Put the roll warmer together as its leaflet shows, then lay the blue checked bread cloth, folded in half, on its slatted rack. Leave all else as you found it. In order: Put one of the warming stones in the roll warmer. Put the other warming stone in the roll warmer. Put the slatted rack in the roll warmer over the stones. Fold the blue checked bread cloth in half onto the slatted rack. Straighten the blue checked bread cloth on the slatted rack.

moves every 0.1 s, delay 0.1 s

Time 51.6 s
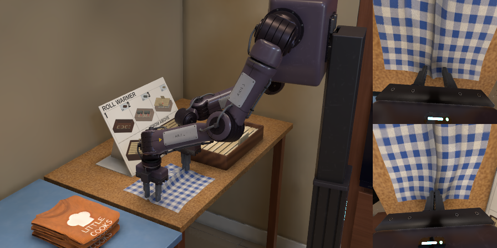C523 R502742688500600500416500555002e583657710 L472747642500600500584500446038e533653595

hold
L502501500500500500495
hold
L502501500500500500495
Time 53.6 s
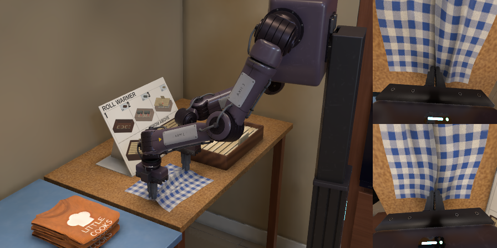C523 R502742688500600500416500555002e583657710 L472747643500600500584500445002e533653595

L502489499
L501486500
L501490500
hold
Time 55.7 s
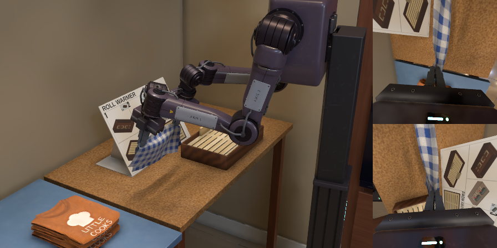C523 R492695694472594518421466552002e589658718 L463694649472594519579534449002e549659606

R500496500 Le499500501
hold
hold
hold
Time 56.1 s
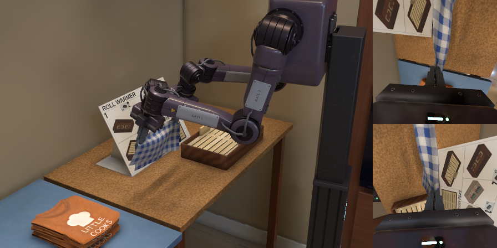C523 R491693694471594520422465551002e588657719 L462692649471594519579535449002e550659608

hold
L501499500
hold
B500495494
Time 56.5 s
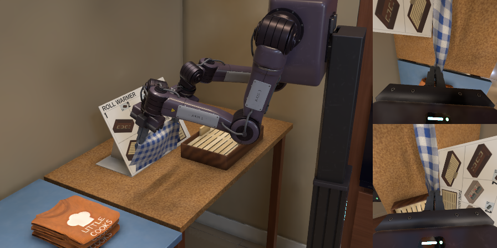C523 R492693694471594519422465551002e588657719 L462692650471594519579535449002e550659608

B499485480
R502499503499500501500 B498472464
B498460450
B497452440
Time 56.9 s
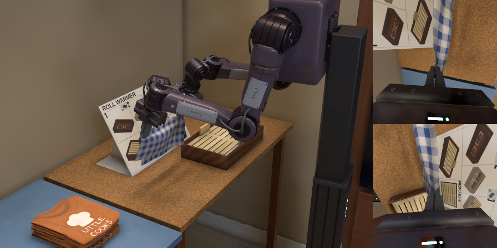C523 R499693709472594522426465557002e595658726 L466693667473594522574535443002e550659617

B496449435
B496451437
B497457444
B497466455
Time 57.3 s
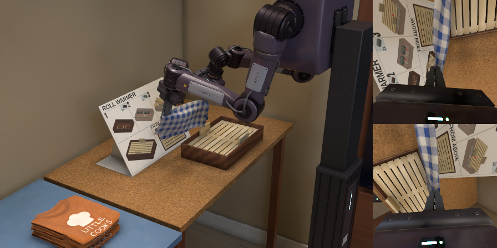C523 R525693751476594526439465571002e621658745 L485692715477594526562535430002e556659648

B498477470
B500490487
hold
hold
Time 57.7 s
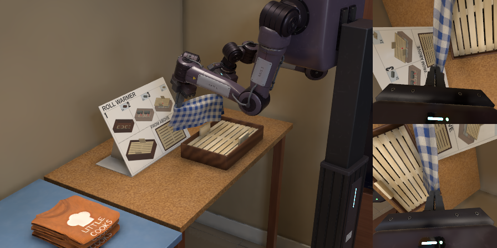C523 R537693763478594528444465575002e635657753 L494692731479594528556535425002e561659662

R499500498
hold
hold
hold
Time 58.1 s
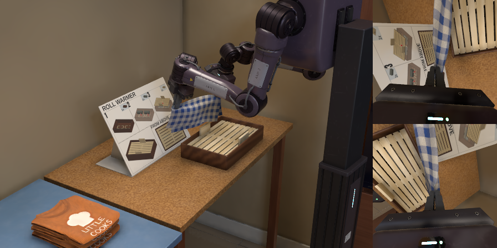C523 R535693762479594528444465575002e635657753 L492693730479594528557535425002e561659662

hold
hold
hold
hold
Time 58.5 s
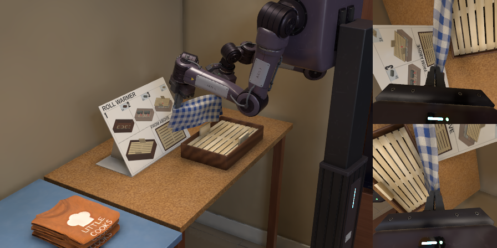C523 R535693762478594528444465575002e635657753 L493692730479594528557535425002e561659662

hold
hold
hold
hold
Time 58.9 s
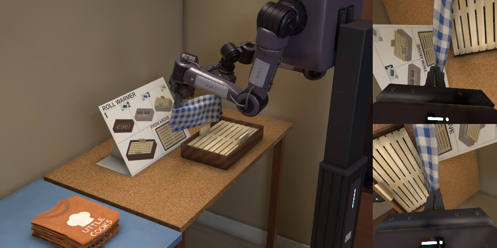C523 R535693762478594528444465575002e635657753 L493692730479594528557535425002e561659662

hold
hold
hold
R504501507500494500500 L512501499500494500500
R507504515500488500500 L523504499500487500500
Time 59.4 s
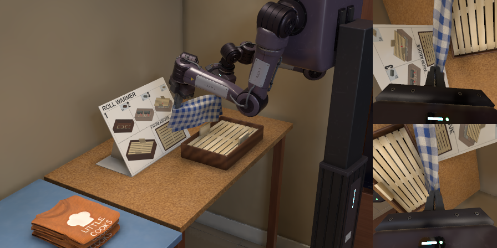C523 R535693762478594528444465575002e635657753 L493692730479594528557535425002e561659662

R509505520500485500500 L530505499500484501500
R509505521500483501500 L532506498500484500500
R508508520500483500500 L532509499500484499500
R507513517500485499500 L529514500500485499500
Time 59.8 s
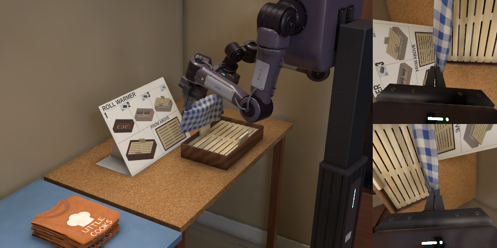C523 R538695770473594522429465561002e640659752 L504695730473594522572535440002e563661649

R507521509499490499500 L521523498499490499500
R508528499498496498500 L513529495499496498500
R512527493 L513527492499500498500
R517522490500500499500 L517522489
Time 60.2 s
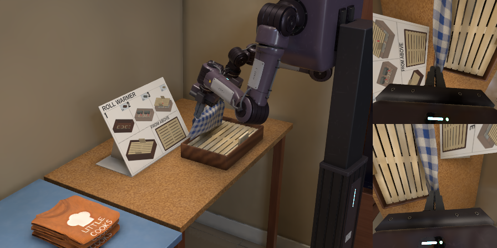C523 R541705774472595516419467549002e643659753 L514705729472594517581533451002e557659638

R520520488 L519519488500500499500
R519520488 L519519489
R518520489499500500500 L518520490
R518520490499500499500 L517521490
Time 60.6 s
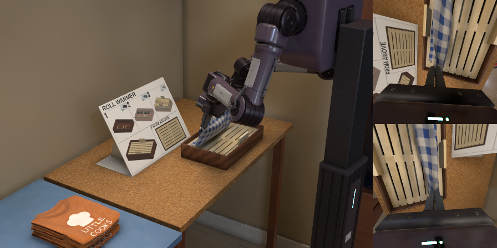C523 R549714770473595516419468549002e651658756 L521714724473595516581531451002e552655630

R518521490 L517520490500500499500
R518521489 L518520489
R518520489 L519520488
R518519489499500500500 L518519489
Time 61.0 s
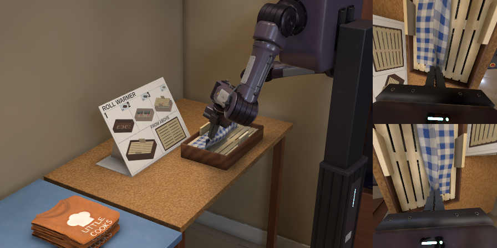C523 R555723766474595515419469550002e658657759 L528722721474595516582530451002e547652624

R517517491499500499500 L516517490499500499500
R514514492 L513514492
R511511493 L511511494
R509508495 L508508494
